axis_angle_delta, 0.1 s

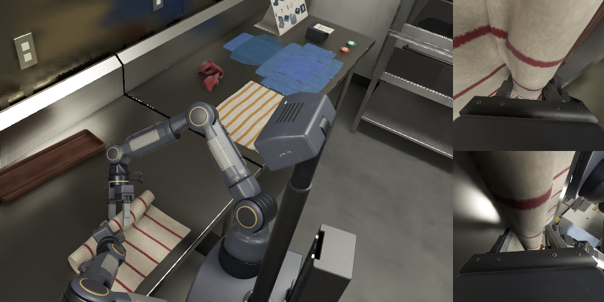R 472 -77 44, -35 69 -63, -74 20 64, 71. L 480 -36 41, 42 -71 -56, 66 -18 73, 58. Base. Camera 5 654 1160, 15 -73 -67, -94 -31 12

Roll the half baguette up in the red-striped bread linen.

right position: 0.0 0.0 0.0; rotation: -0.41 -0.91 -0.05 0.1; gripper: 6.8
left position: 0.0 0.0 0.0; rotation: 0.20 0.98 -0.01 0.1; gripper: 5.5
base: 0.0 0.0 0.0
